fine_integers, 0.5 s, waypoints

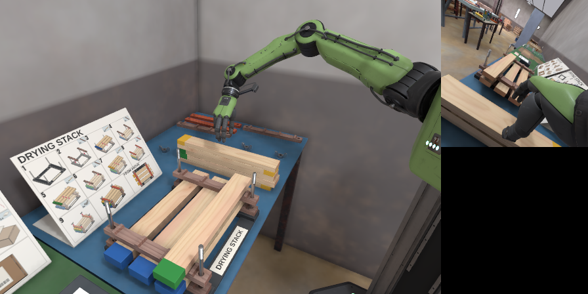R 464 -487 165, 1 10 -100, 64 76 8, 66, tips 15 7 125, 24 87 126, 7 87 125, -10 40 66. Base. Camera 706 351 609, -22 -84 -50, -97 24 3
46429,-48667,16504,-10638,-29211,-1484,6561,1466,667,12464,2396,8729,12554,654,8726,12536,-979,4021,6601,0,0,0

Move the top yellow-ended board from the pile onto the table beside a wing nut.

46523,-48661,14491,-10601,-29197,-1552,6561,1465,696,12465,2393,8714,12553,652,8708,12534,-981,4020,6611,-3,0,-3
